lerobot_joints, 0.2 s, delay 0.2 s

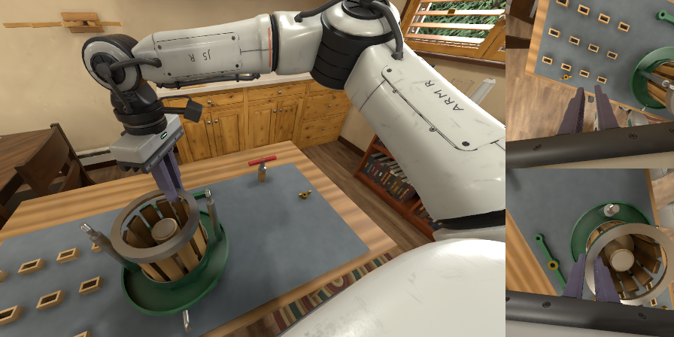R joints 114 10 -104 82 -64 84 13, 464 -4 219, 0 1 -100, -81 59 1, 16. L joints 134 65 -106 107 115 -107 -114, 380 330 312, 0 0 -100, 38 -92 0, 19. Torso joints 370. Base. Head -28 41. Camera 145 -39 527, 67 -35 -66, -46 -89 0
{"right_j1.pos": 114.3, "right_j2.pos": 10.2, "right_j3.pos": -104.1, "right_j4.pos": 81.8, "right_j5.pos": -64.4, "right_j6.pos": 84.1, "right_j7.pos": 13.4, "right_grip.pos": 12, "left_j1.pos": 134.2, "left_j2.pos": 64.8, "left_j3.pos": -106.5, "left_j4.pos": 107.2, "left_j5.pos": 115.0, "left_j6.pos": -107.1, "left_j7.pos": -113.8, "left_grip.pos": 15, "t1.pos": 369.9, "forward.pos": 0.0, "left.pos": 0.0, "turn_left.pos": 0.0, "pan.pos": -27.5, "tilt.pos": 41.3}

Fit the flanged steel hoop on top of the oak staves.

{"right_j1.pos": 113.3, "right_j2.pos": 10.3, "right_j3.pos": -104.4, "right_j4.pos": 82.1, "right_j5.pos": -64.9, "right_j6.pos": 83.2, "right_j7.pos": 13.5, "right_grip.pos": 0, "left_j1.pos": 134.2, "left_j2.pos": 64.8, "left_j3.pos": -106.5, "left_j4.pos": 107.3, "left_j5.pos": 115.0, "left_j6.pos": -107.1, "left_j7.pos": -113.8, "left_grip.pos": 15, "t1.pos": 370.0, "forward.pos": 0.0, "left.pos": 0.0, "turn_left.pos": 0.0, "pan.pos": -27.5, "tilt.pos": 41.3}
